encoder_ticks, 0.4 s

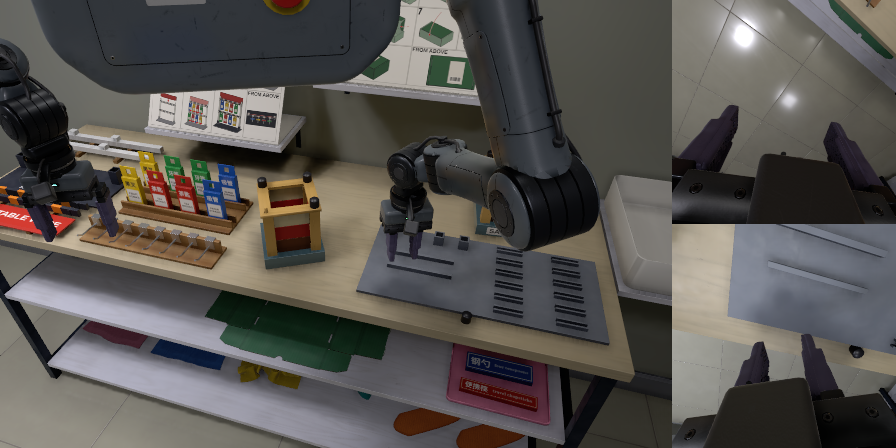R joints -38 13 2 111 -35 -70 38, 183 -266 904, 0 0 -100, 2 -100 0, 37. L joints 47 82 -104 139 -49 -43 130, 150 320 1050, 0 0 -100, 0 -100 0, 94. Torso joints 688. Base. Camera -544 -45 1555, 79 -9 -61, -12 -99 -1
1621,2195,2066,3312,1655,1255,2485,37,2583,2987,866,3626,1495,1558,3527,94,688,0,0,2048

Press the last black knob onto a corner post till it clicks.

1550,2190,2167,3236,1686,1394,2516,37,2583,2986,866,3626,1495,1557,3527,94,688,0,0,2048
